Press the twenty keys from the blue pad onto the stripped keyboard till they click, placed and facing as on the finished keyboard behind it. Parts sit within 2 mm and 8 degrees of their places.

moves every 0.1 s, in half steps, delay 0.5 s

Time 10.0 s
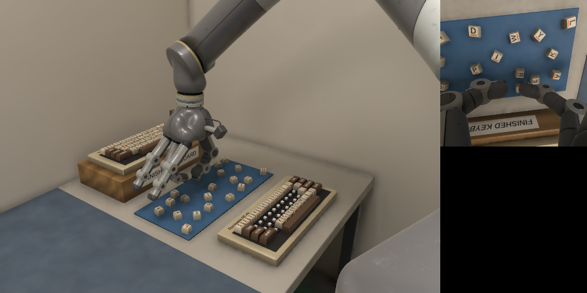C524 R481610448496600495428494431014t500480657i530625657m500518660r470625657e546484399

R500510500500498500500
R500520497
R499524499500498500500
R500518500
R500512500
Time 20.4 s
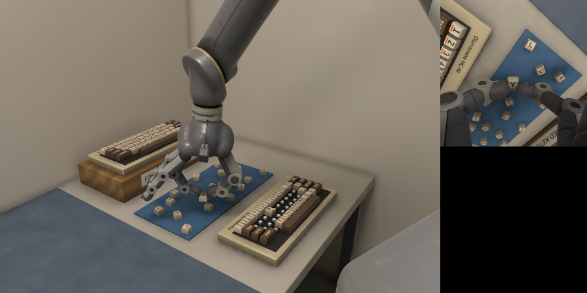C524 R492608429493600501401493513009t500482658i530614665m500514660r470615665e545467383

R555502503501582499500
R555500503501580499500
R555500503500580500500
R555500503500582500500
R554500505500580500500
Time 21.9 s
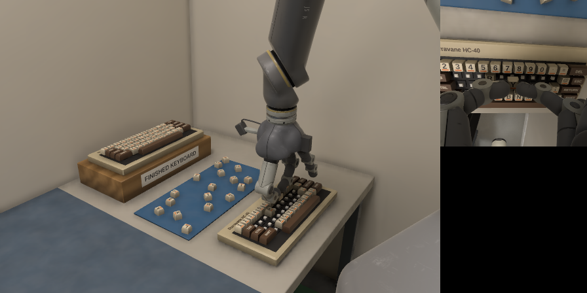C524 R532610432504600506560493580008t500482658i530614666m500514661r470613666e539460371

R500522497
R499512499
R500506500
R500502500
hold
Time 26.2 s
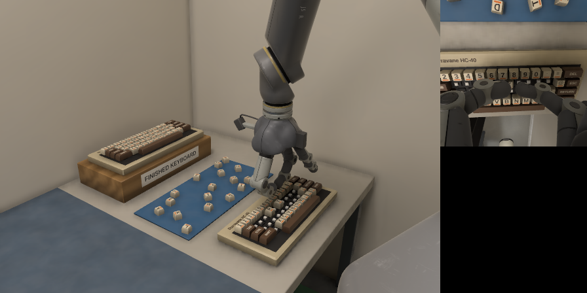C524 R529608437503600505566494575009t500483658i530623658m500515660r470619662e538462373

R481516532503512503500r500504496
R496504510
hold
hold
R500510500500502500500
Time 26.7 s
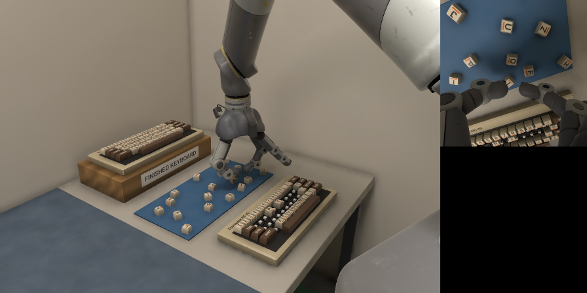C524 R512614464506600502588494547015t500480658i530625657m500518660r470621660e523484386

R499518501
R500518503
R501510501
R501504499
hold
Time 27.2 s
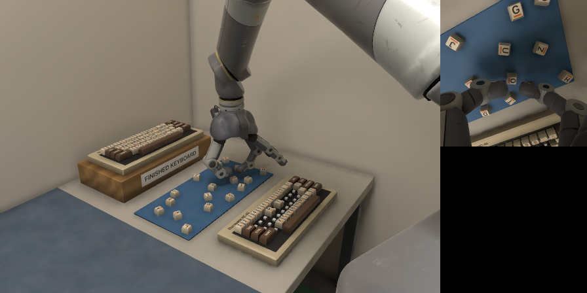C524 R510617468505600502590494543015t500480658i530625657m500518660r470625657e522489389

hold
hold
Rt500505500m500495500
hold
Rt500505500m500495500
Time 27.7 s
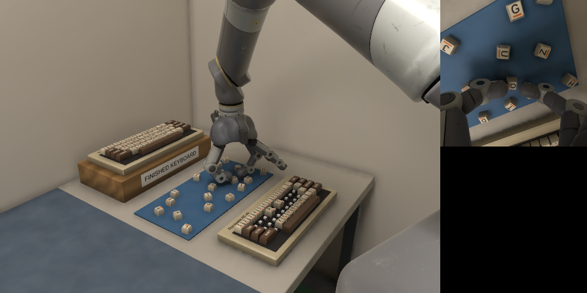C524 R510620468505600502591494542015t500480658i530625657m500518660r470625656e521491390

Rt500501500m500499500
Rt500500499i500498502m500497498r500497503
Ri500496504r500494505
R500490500t500501499i500495504m500496498r500493506
R500472500i500493506m500497499r500493506
R503456497500494500500t500502499i500493506r500494505
R511446491500482500500
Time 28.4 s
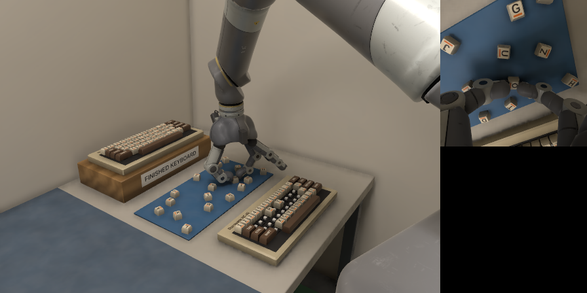C524 R510620468505600502591494542009t500483658i530625657m500515661r470625656e521491390

R521454484500464500500
R529474475500444500500i500499500r500499500
R538494470500430500500
R542500465499422499500r500499501
R544500462499418499500i500499501
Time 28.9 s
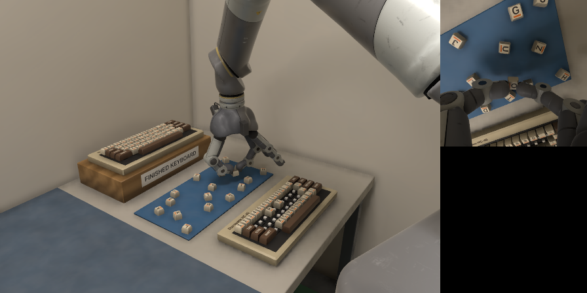C524 R510611468505600503588494547009t500482658i530616664m500514660r470615665e523485387

R544498462500416500500
R545500465501416501500r500499500
R545500465500418500500r500502499
R543500464500418500500r500501499
R543500464500418500500r500499500
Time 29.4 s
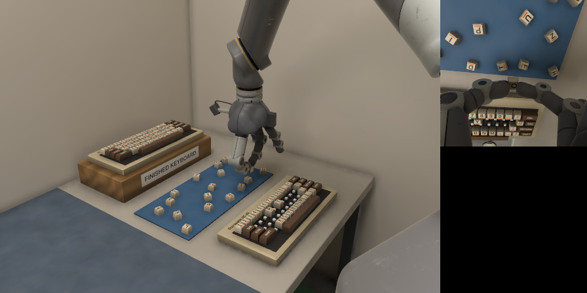C524 R519608460503600505546494588009t500482658i530615665m500514660r470614665e533475385

R545500465500420500500r500499500
R540500469500426500500r500499500
R533504474499438499500
R524510481497456500500
R513512490499474501500
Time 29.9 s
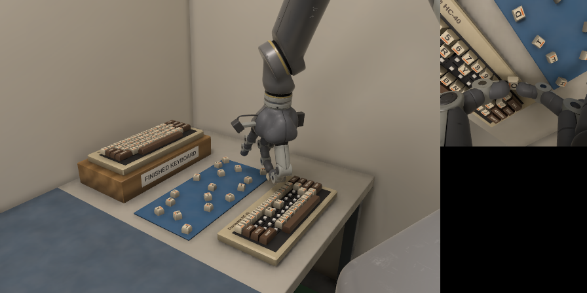C524 R533608449497600507460492591009t500482658i530613666m500514660r470613666e554464383

hold
hold
hold
R500512500
R500524500
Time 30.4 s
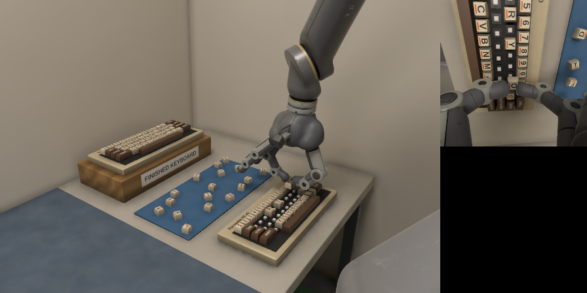C524 R540610443494600505421492561009t500482658i530613666m500514660r470612666e565462383

R500520500
R500512500
hold
R500502500
hold
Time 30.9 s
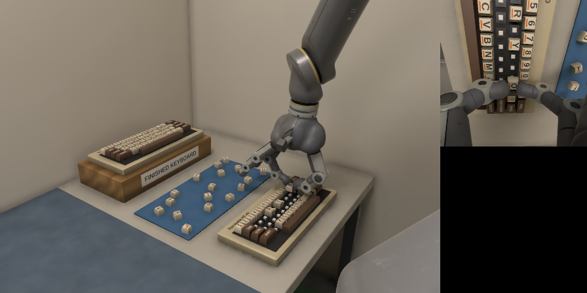C524 R541612443494600504420492560009t500482658i530613666m500514660r470612666e566463384

hold
hold
Rt500501500m500499500
R500498500t500499500m500501500
R500494500499500499500t500498500m500502500
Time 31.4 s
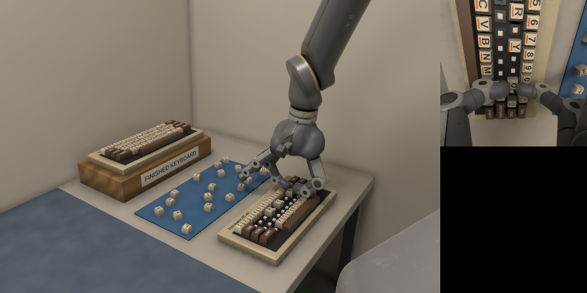C524 R541614443494600504420492560008t500483658i530613666m500513660r470612666e566465386

R499490501
R499492501500500497500t500499500i500505496m500502500r500506496
Ri500508493r500509494
Ri500509493r500509494
Ri500507494r500506495
Rt500505500i500505496m500496500r500504497
Ri500502498m500495500
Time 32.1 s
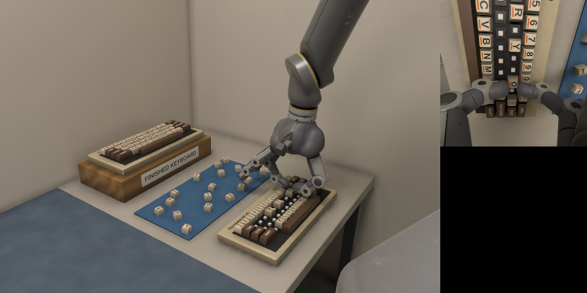C524 R541613443494600504420493560010t500481658i530613666m500515660r470612666e565464386

Rt500505500m500495500
Rt500504500m500495500
Rt500504500m500495500
Rt500504500
R500502500t500504500
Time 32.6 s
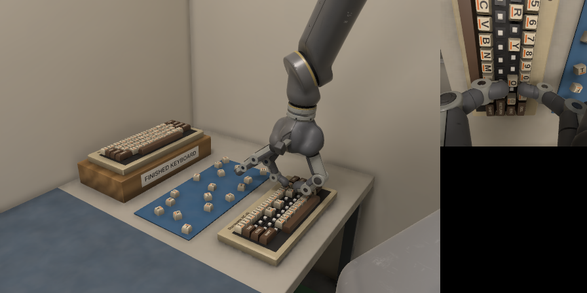C524 R541613443495600504420494560010t500482658i530623658m500515660r470622660e564464385

R500510500t500500499i500499501m500498499r500499501
R500520500t500500499i500498502r500497502
R500528500i500497503r500497503
R500538500r500497502
R499536499i500497502m500497501r500498502
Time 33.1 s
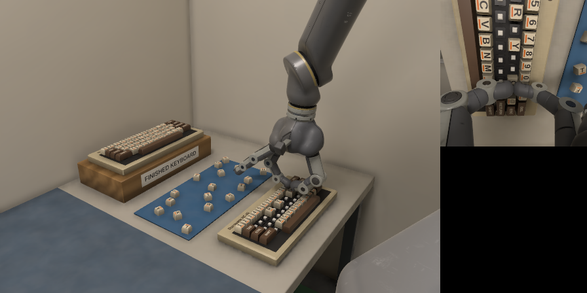C524 R541613443495600504420494560000t500488658i530624657m500509661r470625657e564464385

Ri500499501
Ri500499501
hold
R499528499m500497502
R499498499t500499504i500501499m500500503r500501499
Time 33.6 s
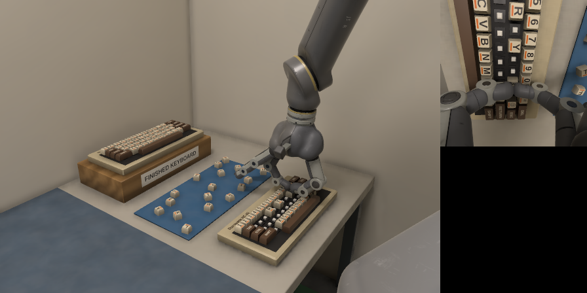C524 R541615443495600505420493560000t500488655i530622659m500509658r470622659e564466387

R499468501499502501500t500495504i500503497m500505503r500503497
R492458523499516501500t500492502i500504496m500509501r500504496
R487466548500536500500m500508500
R476488580500558500500
R468502602500574500500
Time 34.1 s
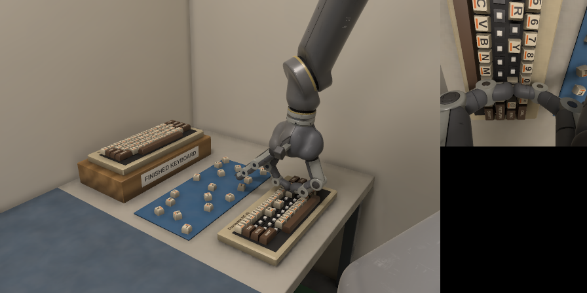C524 R541615443495600504420494560000t500488655i530620661m500509658r470621661e564466387

R464520610500580500500m500501500
R467538607501578499500
R474540588501564499500
R481532563503546500500
R492516531504524501500
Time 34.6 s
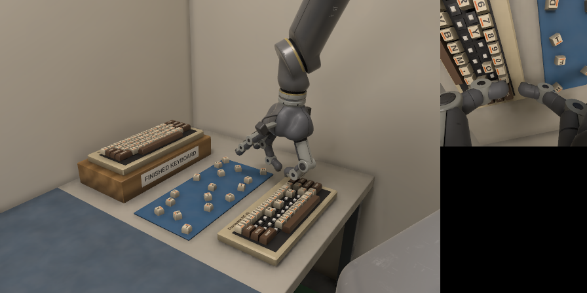C524 R537608456496600505445494583014t500480658i530624657m500517660r470624657e560466387

R497504509
hold
hold
R500510500
R501520501
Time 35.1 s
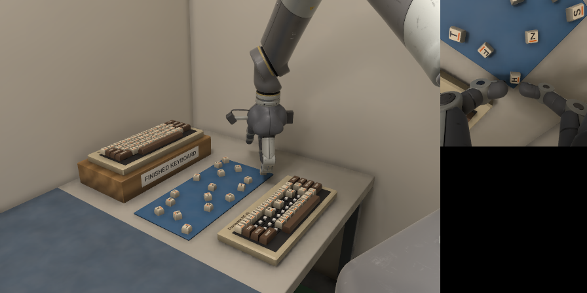C524 R530616479500600505501495600015t500480658i530624657m500518660r470625657e546485399

R501518501
R500510500
hold
hold
hold
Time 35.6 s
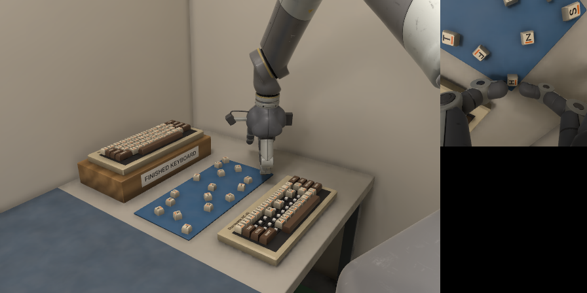C524 R529618480500600506502494600015t500480658i530624657m500518660r470625657e545486400

Rt500506500m500495500
hold
Rm500495500
Rt500501500m500498500
R500502500t500500498i500498502m500497498r500498502
Ri500495505r500496504
R500492500i500494505r500495505
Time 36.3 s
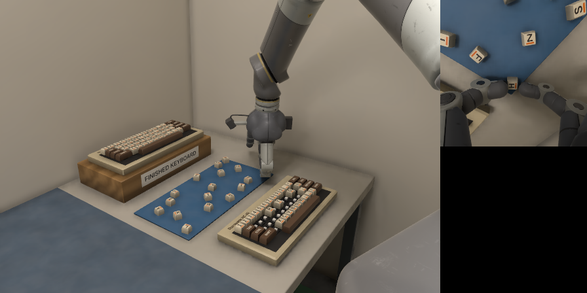C524 R529620480500600506502494600013t500481658i530624657m500517660r470625657e545488401

R501474499t500501499i500494505r500493506
R501456493500506500500
R502444483499520499500i500496503r500498501
R505452469499540499500i500496503r500498501
R506476453500560500500r500497502e484462465
R509494439500574500500e475468462
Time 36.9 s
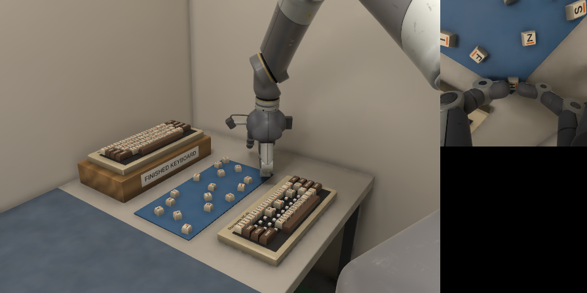C524 R529619480500600506502494600008t500482658i530621661m500514660r470622660e545487401

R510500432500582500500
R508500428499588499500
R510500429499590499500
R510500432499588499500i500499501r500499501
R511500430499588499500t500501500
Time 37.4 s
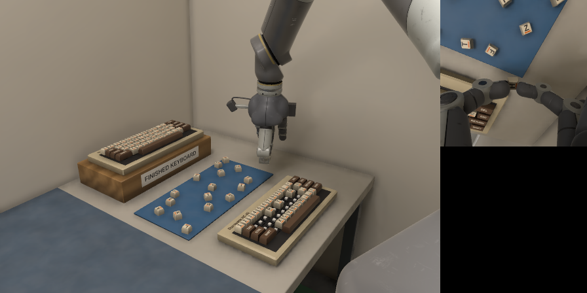C524 R530608473502600506531494595008t500482658i530615665m500514660r470616664e543478393

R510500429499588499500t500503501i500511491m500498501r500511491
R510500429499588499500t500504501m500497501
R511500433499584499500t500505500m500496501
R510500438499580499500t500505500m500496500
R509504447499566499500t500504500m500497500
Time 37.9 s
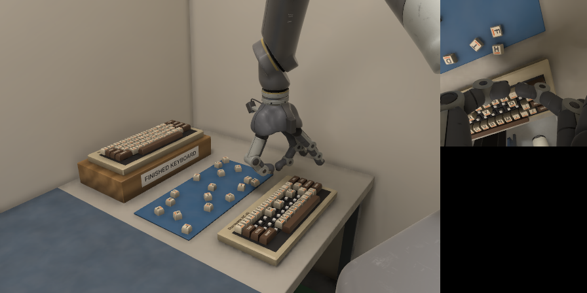C524 R533608454506600503591494541006t500483657i530614666m500512659r470614666e533471380

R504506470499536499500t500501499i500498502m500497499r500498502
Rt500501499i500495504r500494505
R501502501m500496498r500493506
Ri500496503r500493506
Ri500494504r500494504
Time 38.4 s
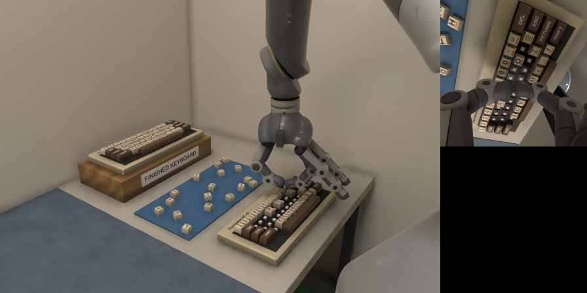C524 R536608435506600497591494460000t500488658i530624657m500509660r470624657e525467369

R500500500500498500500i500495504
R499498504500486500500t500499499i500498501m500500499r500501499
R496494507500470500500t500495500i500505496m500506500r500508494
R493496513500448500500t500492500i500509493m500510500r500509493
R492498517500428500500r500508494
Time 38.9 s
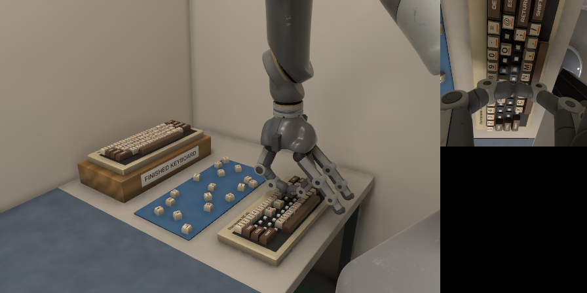C524 R537609431506600496584493446000t500488658i530619661m500508660r470618663e523467368

R489500520501416501500i500505496
R488500521501410501500
R488500521500406500500
R488500521500406500500
R489498523500408500500
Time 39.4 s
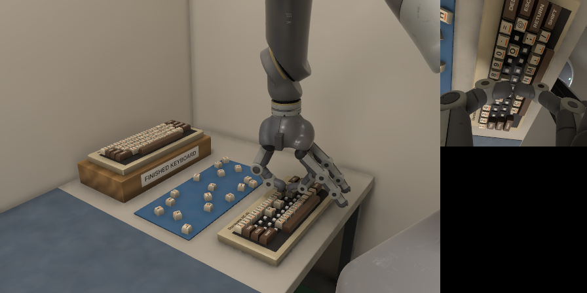C524 R536608433507600497594493467005t500485658i530620661m500513660r470620661e525466368

R489498523500406500500
R489500523499406501500
R489500523499408501500
R489500523500408503500
R488500521501408501500
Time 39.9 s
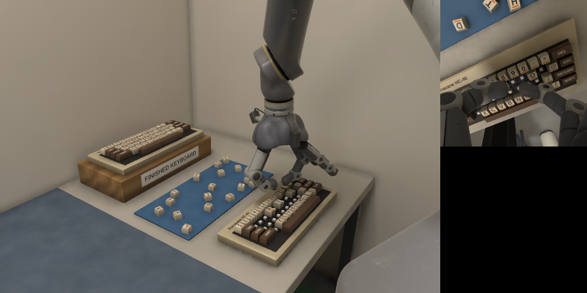C524 R533608439506600503586493551015t500480658i530625657m500518660r470625657e534464372

R489500523500408500500
R489500523500406500500
R489500523499406501500
R491500524499406501500
R491500524500408500500
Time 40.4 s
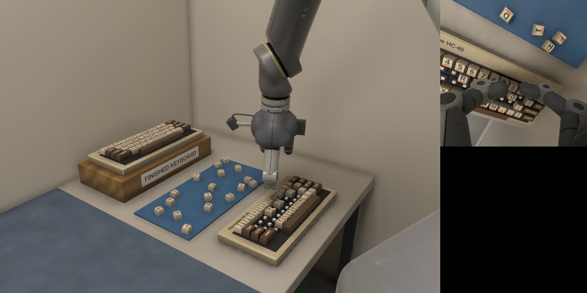C524 R529608445501600506513493599015t500480658i530625657m500518660r470625657e545464379

R489500523500408500500
R488500521500406500500
R488500524500406500500
R488500524500408500500
R488504524500408500500
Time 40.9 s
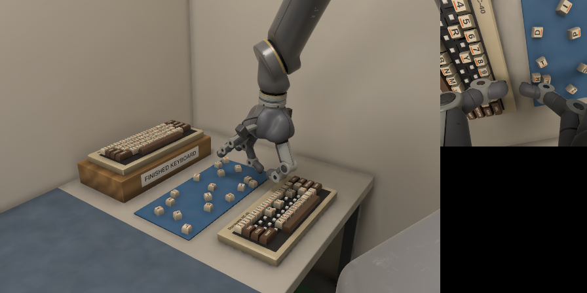C524 R526608452496600504430494571015t500480658i530625657m500518660r470625657e556467387

R489520523500412500500
R490536519500422500500
R492540514500442500500
R495532509501462501500
R497516503501480501500
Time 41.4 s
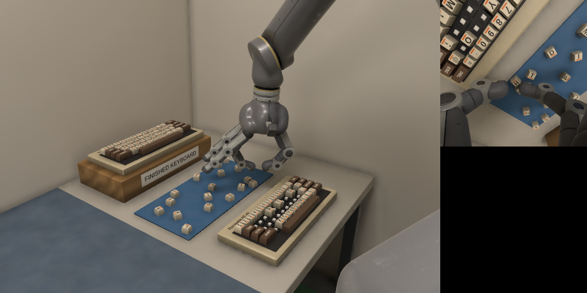C524 R523608458494600499402494480015t500480658i530625657m500518660r470625657e566475396

R500504500500494500500
hold
hold
R501510501
R500518503
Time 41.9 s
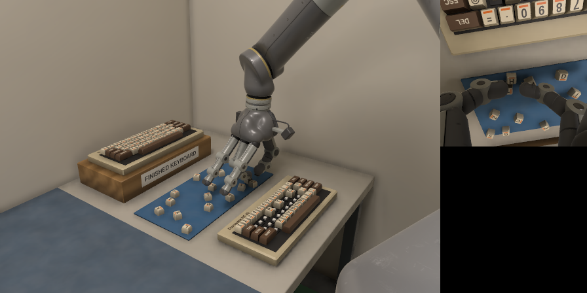C524 R520616463496600496427494431015t500480658i530625657m500518660r470625657e568484403

R500516503
R500510500
hold
hold
hold
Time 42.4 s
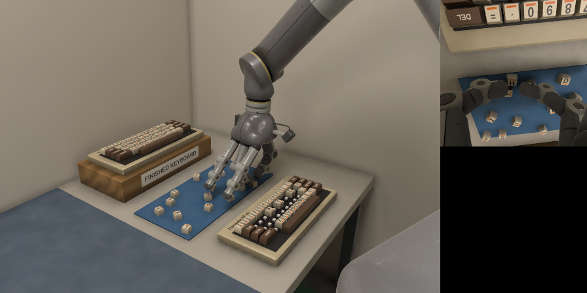C524 R521618463496600496429494429015t500480658i530625657m500518660r470625657e568485404

Rt500506500m500495500
hold
Rm500495500
Rt500499500m500499500
Rt500500499i500497502m500497498r500498502
Ri500495504r500496503
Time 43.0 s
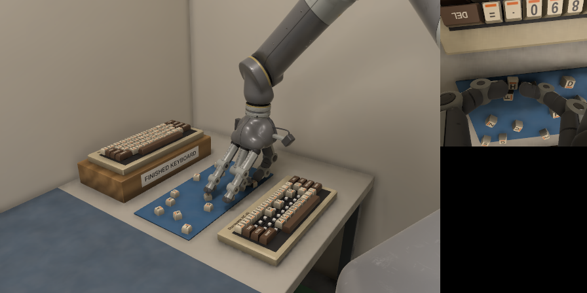C524 R521620463496600496429494430015t500480658i530625657m500518660r470625657e567487405

R500490500t500502499i500493506m500496498r500495504
R501472501i500494505r500496504
R505456489500498500500i500494505m500497499r500493505
R515446467500496500500i500495503
R529454441500494500500
R539476416499490501500
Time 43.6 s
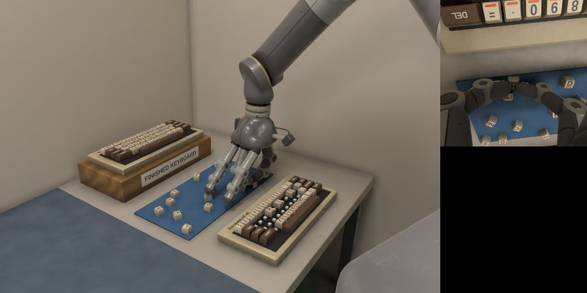C524 R521620463496600496429494430009t500483658i530622659m500515660r470623659e567487405

R546494403497488500500
R549498400497488500500
R542504410497488500500
R533512431497492500500
R519512460497496500500
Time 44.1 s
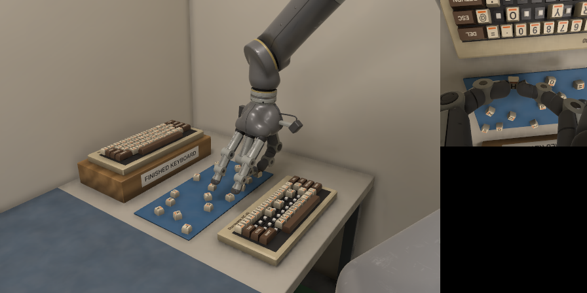C524 R524609456496600496431494427008t500483658i530613666m500515661r470614665e571476397

R507506484
hold
hold
R500500500
R500506500
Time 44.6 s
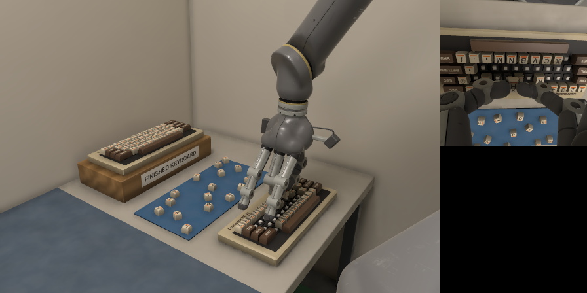C524 R535609431496600495439493421008t500483658i530613665m500515661r470614665e578464386

R500516500
R500522500
R500516500
R500508500
hold
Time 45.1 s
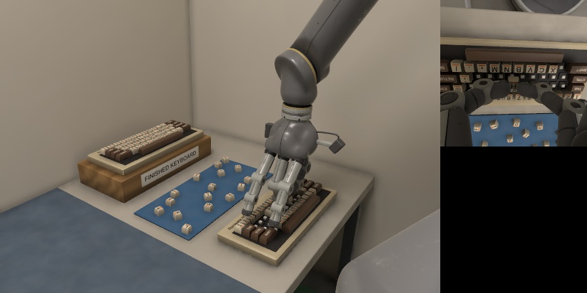C524 R536610429496600494440493420008t500483658i530613665m500515661r470614665e578464385

R500502500
hold
hold
Rt500501499m500499499
Rt500501500m500500501
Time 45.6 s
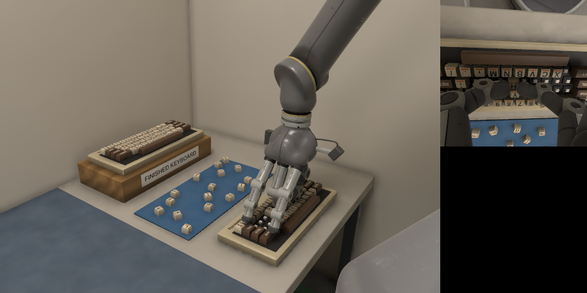C524 R536614429496600494440492420008t500483658i530613665m500515661r470614665e578466388

Rt500498500m500502500
hold
hold
Ri500504497m500501500r500504497
R500496500i500508495r500507495
R499490499503500500500i500508494r500508494
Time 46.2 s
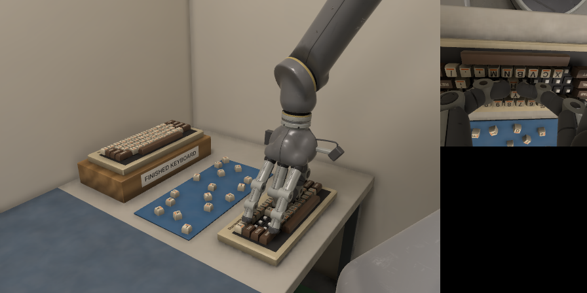C524 R536614429496600494440493420008t500483658i530613665m500514660r470614665e578466388

R500490497i500506495r500507495
Ri500503497
Ri500503497r500503498
Ri500506495
Ri500503497
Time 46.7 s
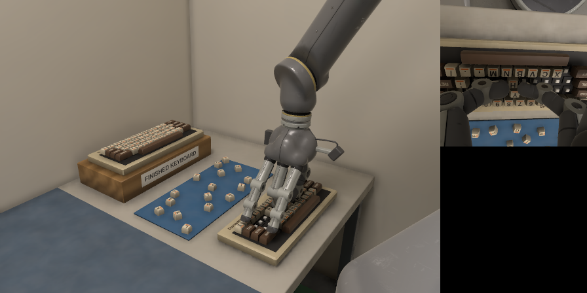C524 R536614429496600494440493420011t500482658i530620661m500516660r470618662e578466388

Rt500505500i500505495m500495500
Ri500503497
Rt500505500m500495500
Rt500504500m500494500
Rt500504500
